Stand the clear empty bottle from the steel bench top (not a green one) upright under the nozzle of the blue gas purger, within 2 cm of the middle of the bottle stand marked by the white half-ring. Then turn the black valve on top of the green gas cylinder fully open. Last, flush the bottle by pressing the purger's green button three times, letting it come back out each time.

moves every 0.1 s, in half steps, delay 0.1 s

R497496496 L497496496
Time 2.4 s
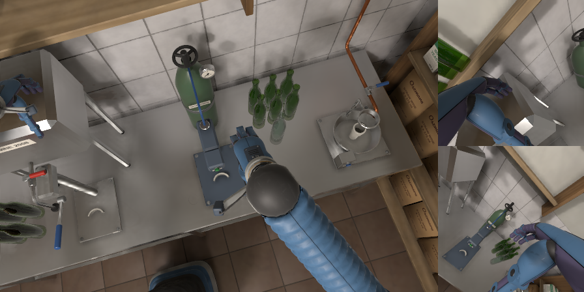C571 R501683299500600500475500597116t515473639i523611642m506611642r489611637e572698199 L364681342500600500525500403116t515527639i523389642m506389642r489389637e291679236

R506512501499502504500t500503501i500496500m500496500r500496500 L497496496
R518540511498506513500t500506502i500493500m500493500r500493500
R533566522500510520500t500509502i500490500m500490500r500490500
R544584530498514525500t500508501i500490500m500490500r500490500
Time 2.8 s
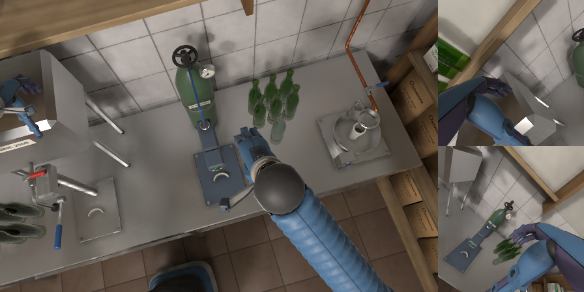C571 R504691302491600499479499598109t515479641i523603642m506604642r490604637e578709201 L364681342500600500525500403116t515527639i523389642m506389642r489389637e292679236

R544588530499514527500t500506500i500495500m500495500r500495500
R538584530500514524500t500505501i500495500m500495500r500495500
R530576529502514520500t500504502i500498500m500499500r500496500
R523566526501512518500t500513502i500492500m500495500
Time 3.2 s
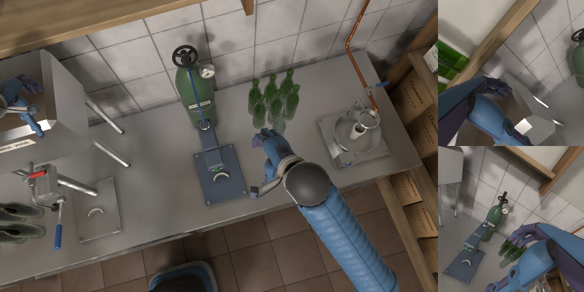C571 R513710310473596501490496599094t515487642i523596642m506597642r490596637e585740211 L365681342500600500525500403116t515527639i523389642m506389642r489389637e291679236

R519558525501510516500t500501499i500498500m500498500
R522560529503512516500t500498501i500501500e477662584
R531572533503514518500t500496501i500502500e473660562
R538586538504516520500t500500502
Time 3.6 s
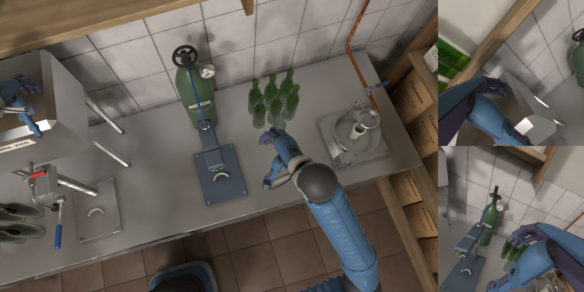C571 R517724317460591506500493600091t515488644i523594642m506594642r490595637e582774228 L364681342500600500526500403116t515527639i523389642m506389642r489389637e291679236

R540588539504518522500t500501500
R536590542504518522500 L499496494
R534590542506520519500
R532590543508522519500
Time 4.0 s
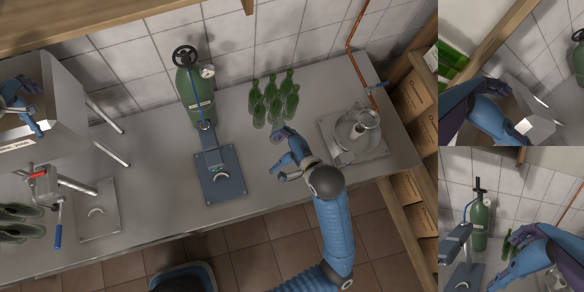C571 R525744327447583516515491598090t515488644i523594642m506594642r490595637e572806234 L364681342500600500525500403116t515527639i523389642m506389642r489389637e291679236

R532590543508522519500
R534592542508522519500 L497498496
R534592542507524517500
R534592542507524517500
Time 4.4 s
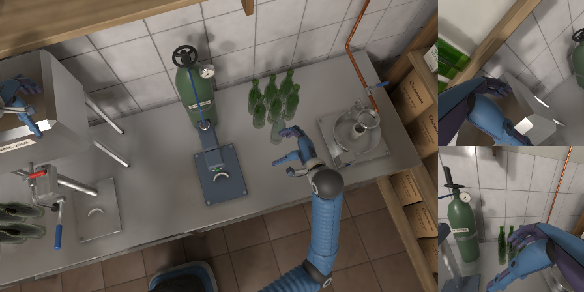C571 R533764338439573530533489594090t515489644i523594642m506594642r490595637e561830231 L364681342500600500525500403116t515527639i523389642m506389642r489389637e291679236

R532592543507526517500
R532592541505526515500
R530590541505528515500
R530590541505530515500
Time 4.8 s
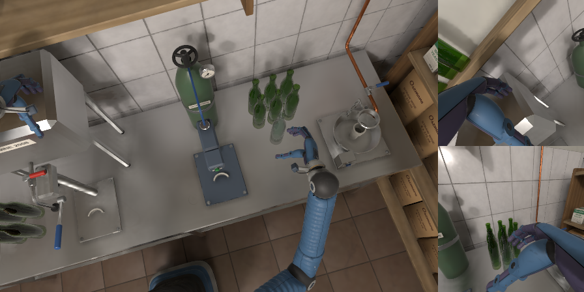C571 R540784348438564545552491585090t515489644i523594642m506594642r490595637e549848227 L364681342500600500525500403116t515527639i523389642m506389642r489389637e291679236

R532592541505530513500
R532590539503530514500
R529588537503530514500
R527580536502528512500
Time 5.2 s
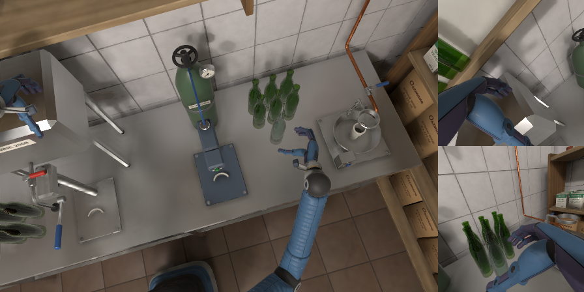C571 R547804358443556560570496571090t515489644i523594642m506594642r490595637e536861223 L364681342500600500525500403116t515527639i523389642m506389642r489389637e291679236

R520564529500524510500
R514542520499518506500
R508520509
hold
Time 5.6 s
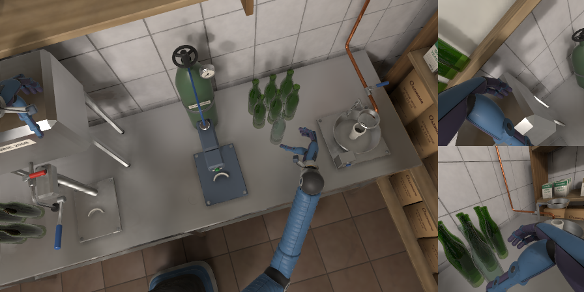C571 R551815363448553567579500562090t515489644i523594642m506594642r490595637e529866223 L364681342500600500525500403116t515527639i523389642m506389642r489389637e291679236

hold
R497494496
R497494496500500502500
R498496498
R490504510t500504498i500496500m500496500r500496500
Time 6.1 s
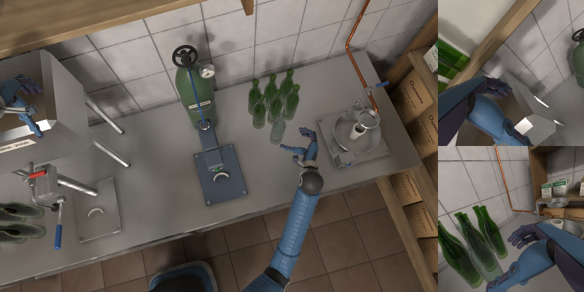C571 R551815363448553567579500562090t515489644i523594642m506594642r490595637e529866223 L364681342500600500525500403116t515527639i523389642m506389642r489389637e291679236

R476518525t500505498i500495500m500495500r500495500
R468528536t500503498i500495500m500495500r500495500
R465530543m500497500
R463530543
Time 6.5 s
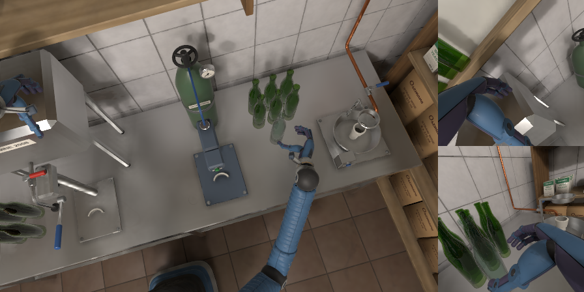C571 R547820370447553567579500562084t515490644i523589642m506589642r490590637e525867227 L364681342500600500525500403116t515527639i523389642m506389642r489389637e291679236

R463532541t500504499
R468526534i500498500m500498500
R476518525t500508503i500494500m500496500
R485510515t500501500i500501500m500501500e493502507
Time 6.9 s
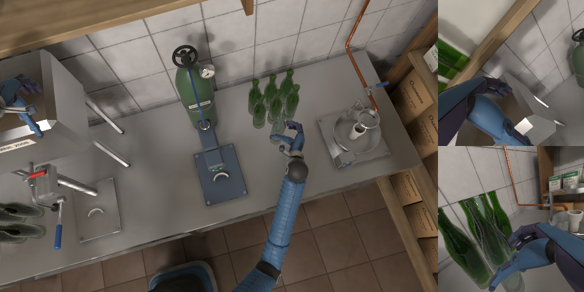C571 R540827379447553567579501562078t515494642i523587642m506587642r490589637e519868230 L364681342500600500525500403116t515527639i523389642m506389642r489389637e291679236

Rt500503501i500499500m500499500
R498496498t500497498i500503500m500502500
hold
hold
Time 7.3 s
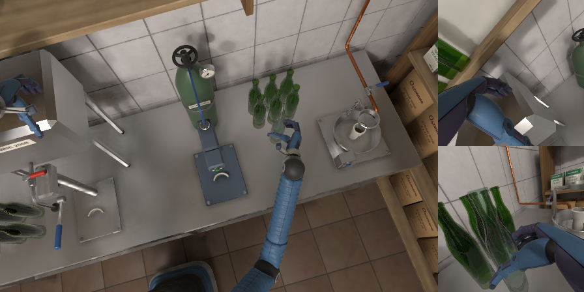C571 R538828380447553567579500562077t515495642i523587642m506587642r490589637e520869230 L364681342500600500525500403116t515527639i523389642m506389642r489389637e291679236

hold
hold
R499490496
R499490494
hold
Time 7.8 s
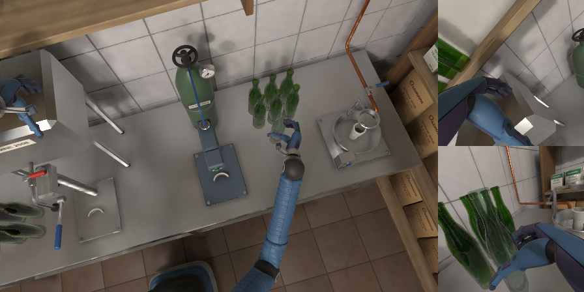C571 R538828380447553567579500562078t515495642i523587642m506588642r490589637e520868231 L364681342500600500525500403116t515527639i523389642m506389642r489389637e291679236

hold
Rt500501500
Rt500504501i500496500m500496500r500496500
Rt500507501i500493500m500493500r500493500
Rt500509502i500490500m500490500r500490500
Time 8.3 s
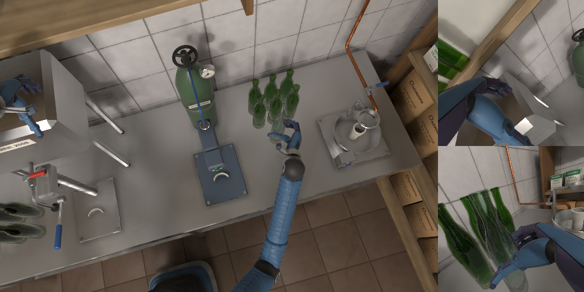C571 R538828380447553567579500562070t515498642i523584642m506584642r490585637e520868230 L364681342500600500525500403116t515527639i523389642m506389642r489389637e291679236

Rt500499500i500494500m500489500r500490500
Rt500509502m500498499r500496500
Rt501528504i499488498m500496498r500499500
Rt502547502i498480495m500492497
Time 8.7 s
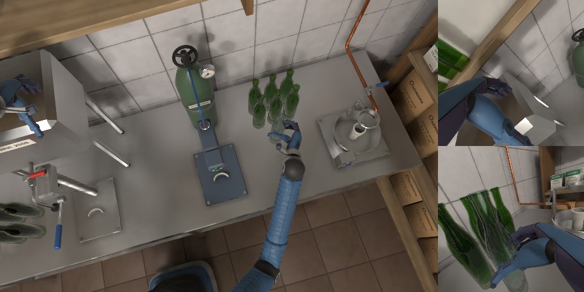C571 R538828380448553567579500562064t515502644i523581643m506581642r490578638e520868230 L364681342500600500525500403116t515527639i523389642m506389642r489389637e291679236

Rt502546501i498475494m500488497r500492498
R498494498t502542499i498471493m500483496
hold
R495488493500498500500t501539498
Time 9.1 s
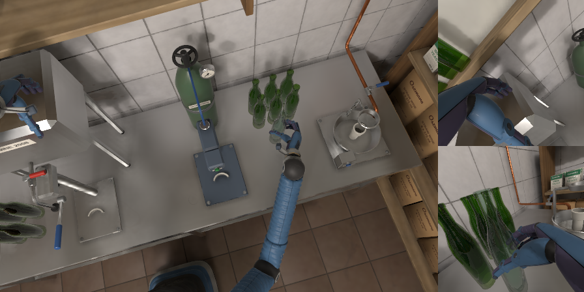C571 R538828380448553567579500562057t515510646i524583643m506582642r489579637e520868231 L364681342500600500525500403116t515527639i523389642m506389642r489389637e291679236

R491478485500496500500t501539498
R480470469502490500500
R466468449502484500500
R455470431500482500500
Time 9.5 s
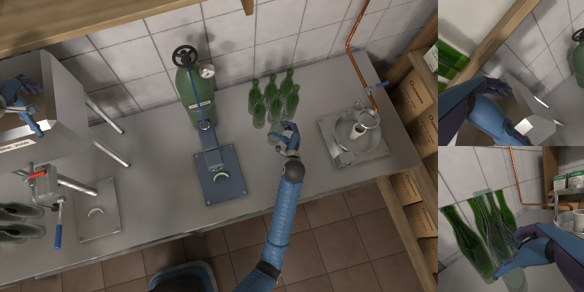C571 R534824374443553563574500567057t515510646i524582643m506582642r489579637e522869227 L364681342500600500525500403116t515527639i523389642m506389642r489389637e291679236

R447476422500480500500
R442482419500476500500
R440486420500476500500
R438486420500476500500
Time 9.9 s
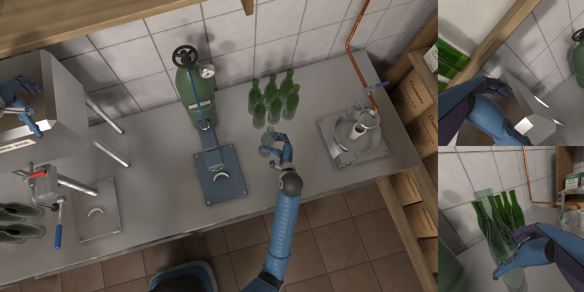C571 R522820357434553554563500578057t514510646i524582643m506582642r489579637e524872217 L364681342500600500525500403116t515527639i523389642m506389642r489389637e291679236

R436488420500476500500
R436490420500478500500
R434490421500478502500 L497496494
R430492421500478502500
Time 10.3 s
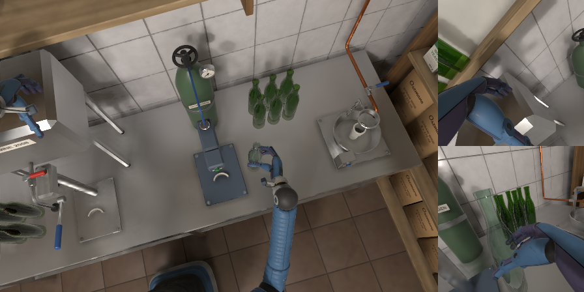C571 R509819342428553544552499586057t514510646i524582643m506582642r489579637e524874208 L364681342500600500525500403116t515527639i523389642m506389642r489389637e291679236

R429492424500478500500t503538498i497471492m500484496
R426494428500478500500
R422498433500478500500
R422502443500480500500
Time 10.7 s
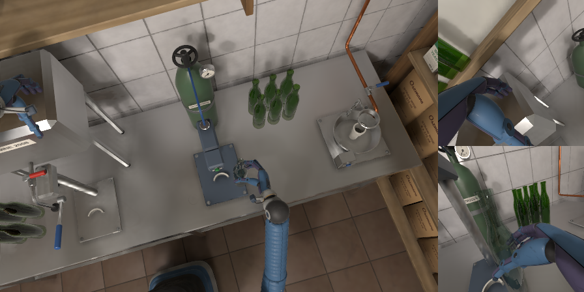C571 R491819324421553531536499593059t515508645i523583643m505582642r489579637e522877197 L364681342500600500525500403116t515527639i523389642m506389642r489389637e291679236

R424504453500482502500
R433506468500484502500
R448508483500488500500
R468506494500492500500
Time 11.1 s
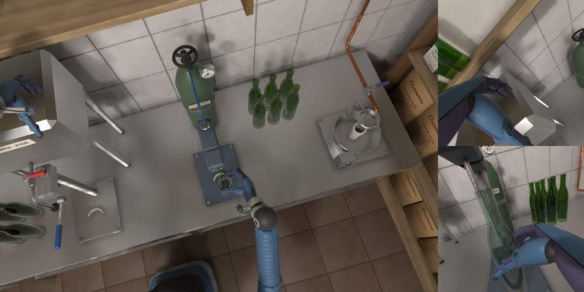C571 R477822317418553522526500597059t515508645i523583643m505582642r489579637e519879193 L364681342500600500525500403116t515527639i523389642m506389642r489389637e292679236

R487500496t502538499r501492499
hold
hold
R500494500
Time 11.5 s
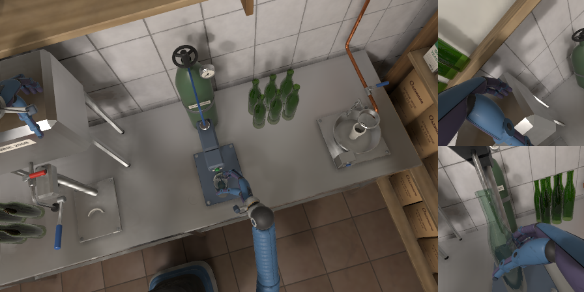C571 R476822317418553521524500597059t515508645i523583643m505582642r489578638e519879193 L364681342500600500525500403116t515527639i523389642m506389642r489389637e292679236

R500498510504500497500
R500502522507500497500
R497500527
R495498527e488502525
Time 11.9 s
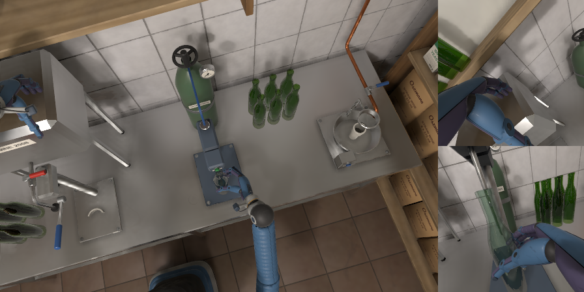C571 R476823320418553522524497597059t515508645i523583643m505582642r489578638e519879194 L364681342500600500525500403116t515527639i523389642m506389642r489389637e292679236

R493498526
R492498522
R494500513t501537500m501484497
R497502505
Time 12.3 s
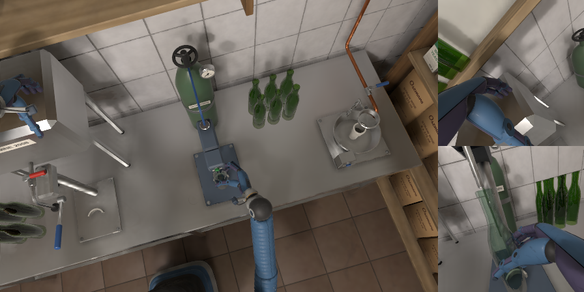C571 R475824326418553522524496597058t515509645i523583643m505582642r489578638e517879200 L364681342500600500525500403116t515527639i523389642m506389642r489389637e291679236

hold
R499498496
hold
hold
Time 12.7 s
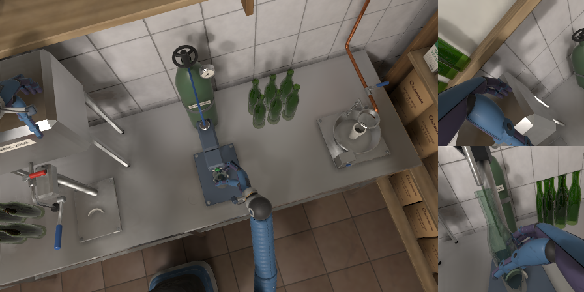C571 R475825327418553522524496597057t515509646i523582643m506581643r490578638e517879199 L364681342500600500525500403116t515527639i523389642m506389642r489389637e292679236

Rt500528500i498478496m500489498r500494499
Rt500509500i499492499m500496499r500498500
Rt500500501i500501500m500501500r500501500
Rt500500502
Rt499501500r500501500
Rt500500498i500501500m500501500r500501500
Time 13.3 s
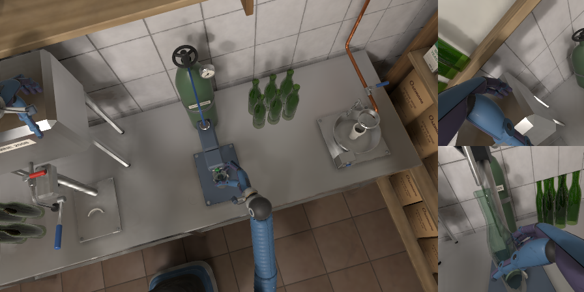C571 R475825327418553522524496597061t516508647i524584643m506583643r489579638e517879199 L364681342500600500525500403116t515527639i523389642m506389642r489389637e292679236

Rt500499498i500502500m500502500r500502500
Rt500500497
Rt500500497
Rt500502497
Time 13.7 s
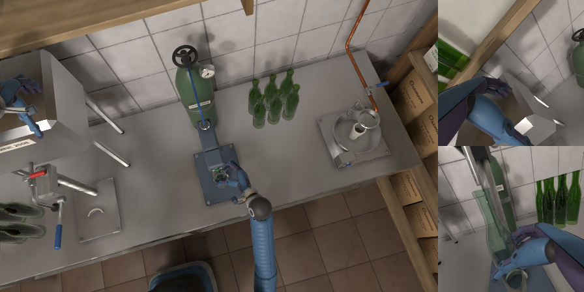C571 R475825327418553522524496597066t515505643i524586643m506585643r489581638e517879199 L364681342500600500525500403116t515527639i523389642m506389642r489389637e292679236

Rt500496498
Rt500497499
Rt499495498i499496500m500498500
Rt499495498i499496499
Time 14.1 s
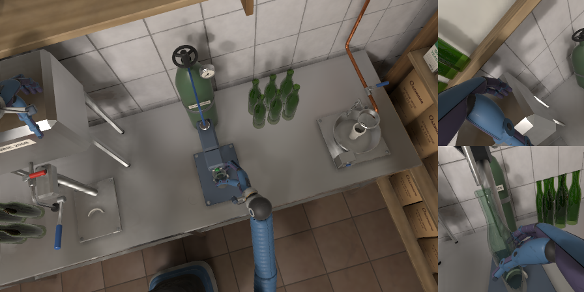C571 R475825327418553522524496597065t516507644i524588643m506586643r489581638e517879199 L364681342500600500525500403116t515527639i523389642m506389642r489389637e292679236

Rt500498499m500498500
Rt499495498
Rt500499499i500497500
Rt500496498
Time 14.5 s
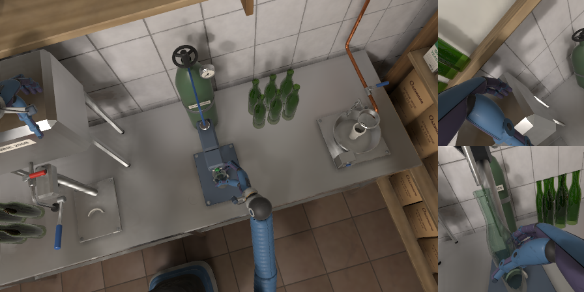C571 R475825327418553522524496597065t515505643i523586642m506584643r489581638e517879199 L364681342500600500525500403116t515527639i523389642m506389642r489389637e292679236

Rt500499499m500499499
Rt500496498
Rt500499499
Rt500497498
Rt500499499
Rt500497498
Rt500499499m500500501
Rt500497498
Rt500499499
Rt500497499
Rt500499499
Rt500497499
Rt500499499
Rt500497499i500498501
Rt500499499m500501500
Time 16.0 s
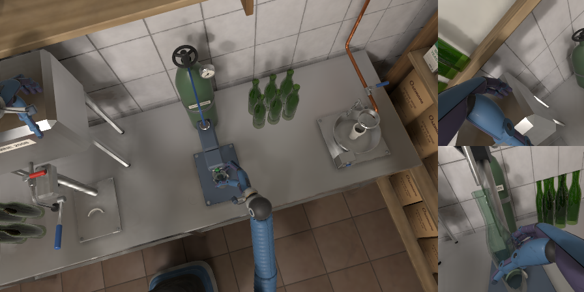C571 R475825327418553522524496597066t515503643i523585643m506584643r489581638e517879199 L364681342500600500525500403116t515527639i523389642m506389642r489389637e292679236

Rt500498498
Rt500498499i500499500
hold
Rt501499499i499499499
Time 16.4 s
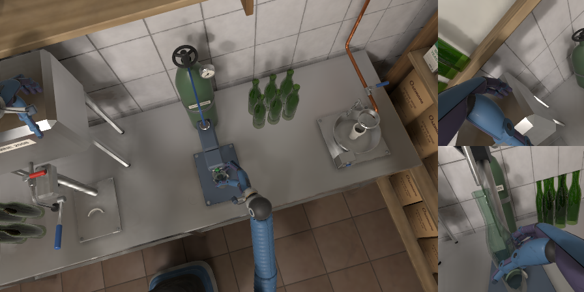C571 R475825327418553522524496597067t515503643i524585643m506585643r489581638e517879199 L364681342500600500525500403116t515527639i523389642m506389642r489389637e292679236

Rt500498499
Rt501500499
Rt500497499
Rt500499499i500499500
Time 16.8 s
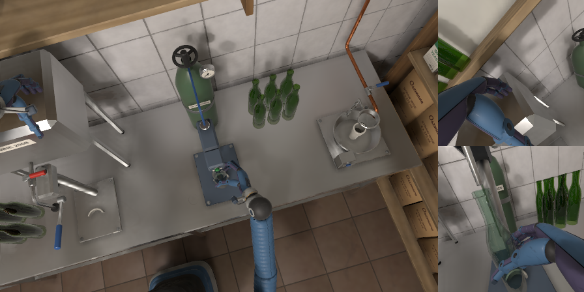C571 R475825327418553522524496597067t515503643i523585643m506585643r489581638e517879199 L364681342500600500525500403116t515527639i523389642m506389642r489389637e292679236

Rt500497499
Rt500500499
Ri501499500
hold
Rt500497499
Rt500499499
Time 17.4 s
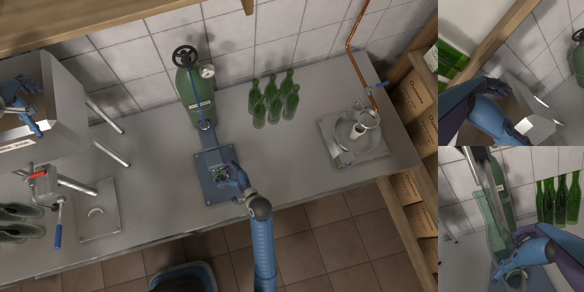C571 R475825327418553522524496597066t515504643i524586643m506585643r489581638e517879199 L364681342500600500525500403116t515527639i523389642m506389642r489389637e292679236

Rt500497499
Rt500499499
Rt500497499
R500494498t500499499i499499500
R511486496t500497499
R527474491t500500499
R544460488t500501499
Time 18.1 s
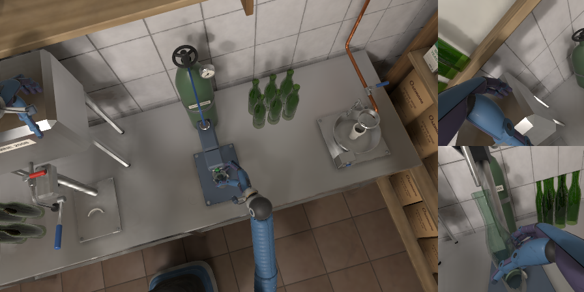C571 R476823326418553522524496597066t515503643i523585643m506585643r489581638e519878200 L364681342500600500525500403116t515527639i523389642m506389642r489389637e292679236

R556448485500500498500t500500501i500503500m500503500r500503500
R558434473488502492500t499490501i500506499m500506499r500506500
R553422458477504486500t499484500r500509500
R544410451472504483500t500489497i500503500
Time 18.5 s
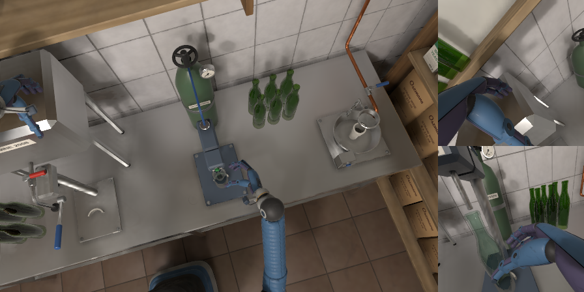C571 R488812322421557520525501597074t515500645i523589642m506589642r489586638e533869204 L364681342500600500525500403116t515527639i523389642m506389642r489389637e292679236

R536404453472504483500
R529396458475504484500t500500498e591402560
R525390469477502488500t500502500
R517386485480502492500t500501500
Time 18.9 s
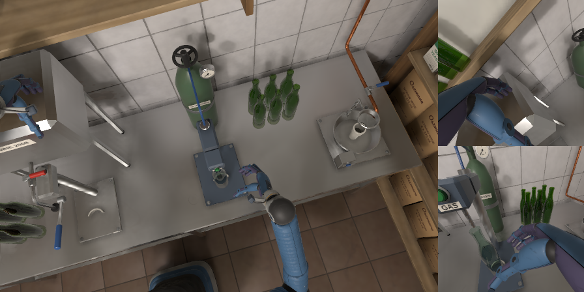C571 R497793312428569510529517594084t515492641i523591642m506591642r489591638e553848216 L364681342500600500525500403116t515527639i523389642m506389642r489389637e291679236

R512384498482502493500
R506386511485502495500
R502388524489502496500
R497392537492502500500
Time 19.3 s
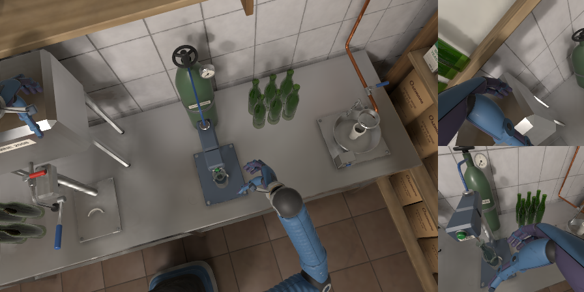C571 R500769313432573502532527591083t515492641i523591642m506591642r489591638e568819229 L364681342500600500525500403116t515527639i523389642m506389642r489389637e291679236

R491398549494502501500
R486408554496500503500
R484418556499500506500
R487436549501502508500
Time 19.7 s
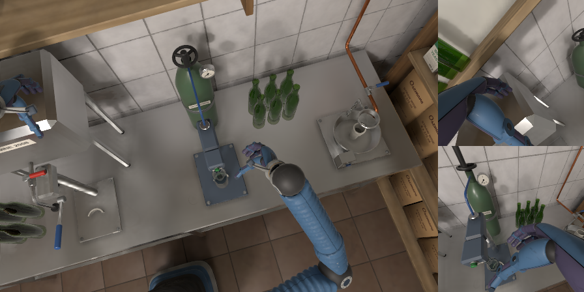C571 R498749324432573499532532589083t515492641i523591642m506591642r489591638e577789234 L364681342500600500525500403116t515527639i523389642m506389642r489389637e291679236

R489456537
R489468528503502506500e513442492
R489470527503502506500e501468506
R491470526503502506500e481506538
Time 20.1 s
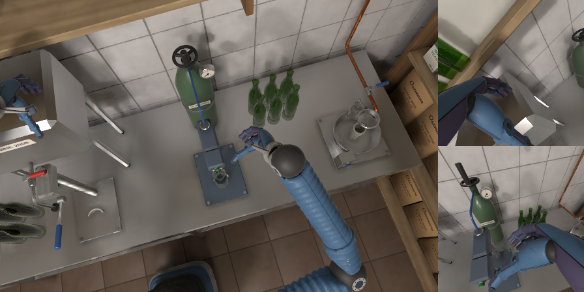C571 R496740332429570500532533589083t515492641i523591642m506591642r489591638e579775234 L364681342500600500525500403116t515527639i523389642m506389642r489389637e291679236

R486464535505500505500e460538570
R479460551506500509500e446542591
R475448562506502511500e442528592
R472440568511502514500e441516586
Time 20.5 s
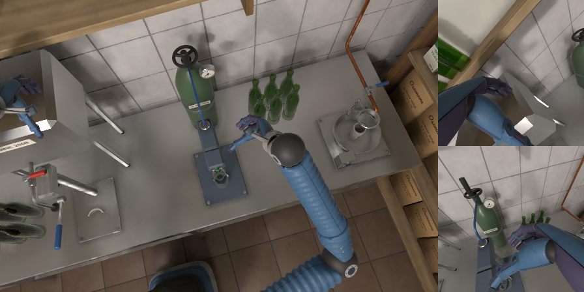C571 R493732342425566502530532590083t515492641i523591642m506591642r489591638e569781252 L364681342500600500525500403116t515527639i523389642m506389642r489389637e291679236

R469436575515502517500
R466442580518504519500 L499496492
R464444582519504523500
R462448582521504525500
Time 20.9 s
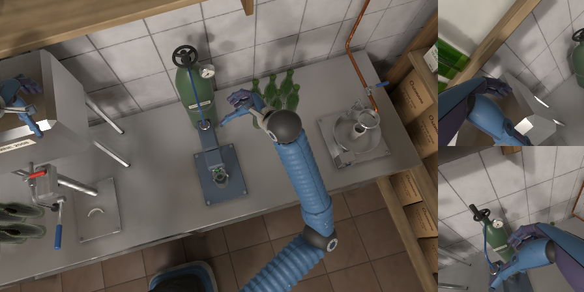C571 R486719360417556510528526592083t515492641i523591642m506591642r489591638e556783268 L364681342500600500525500403116t515527639i523389642m506389642r489389637e291679236

R461454585525506526500
R458458581527508527500
R459460575528508529500
R458464569528508529500 L497496494
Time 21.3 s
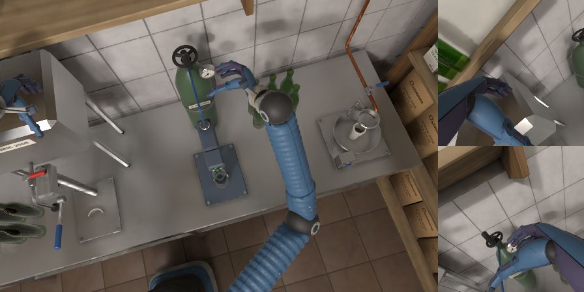C571 R478709379409536521527515595083t515492641i523591642m506591642r489591638e544788279 L364681342500600500525500403116t515527639i523389642m506389642r489389637e291679236

R457470565527508527500
R461476554525508526500
R469480540520508523500
R482488522513506514500
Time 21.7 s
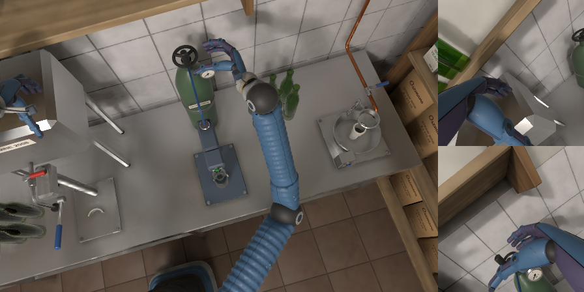C571 R470703392406516529530504595083t515492641i523591642m506591642r489591638e535793284 L364681342500600500525500403116t515527639i523389642m506389642r489389637e291679236

R491494506
hold
hold
R499496496502500500500
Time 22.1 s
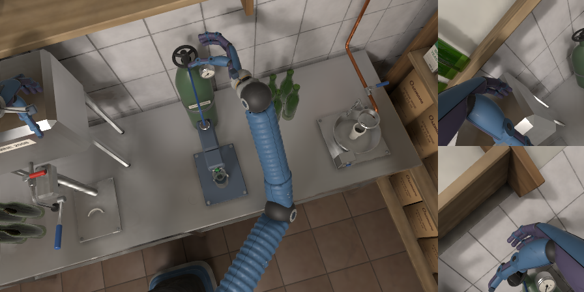C571 R468701395406509532532501595083t515492641i523591642m506591642r489591638e531796286 L364681342500600500525500403116t515527639i523389642m506389642r489389637e291679236

R497496496
Rt503501500i500502500
Rt531515501i501515499m500509502r500503500
Rt561552490i502538492m500535501r499520500
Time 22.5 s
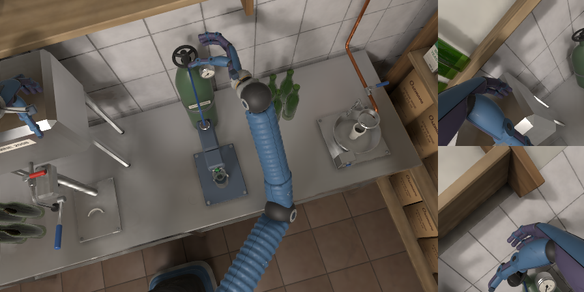C571 R468701395406509532532500595083t518493642i523592642m506591642r489591638e531796286 L364681342500600500525500403116t515527639i523389642m506389642r489389637e291679236

Rt562583468i503555478m499555493r496543495
Rt525597449i503550472m498562478r494556483
Rt486576453m498538481r494546476
Rt477541474i501511489m499518487r497521485
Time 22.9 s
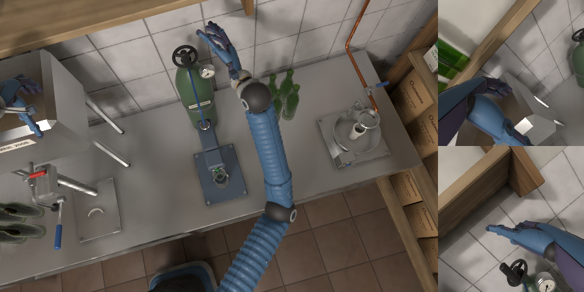C571 R468701395406509532532500595049t586593600i527655617m505659630r484646627e531796286 L364681342500600500525500403116t515527639i523389642m506389642r489389637e291679236

R497496496t488512493i500498501m500505495
Rt498497506i498456525m500480514r500493506
Rt497483517i494396512m500411522r503445524
Rt487472525i493384459m501369478r507385500
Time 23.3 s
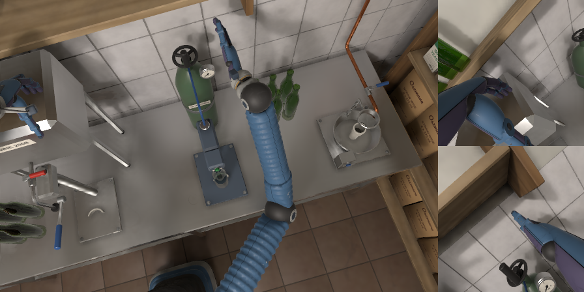C571 R468701395406509532532500595012t568614589i526630633m504652634r483652622e531796286 L364681342500600500525500403116t515527639i523389642m506389642r489389637e291679236

Rt471465523i495429429m502398430r508387447
Rt473477513m501458432r506437422
Rt487481505i499500481r502486452
Rt494485498m500500491r500500486
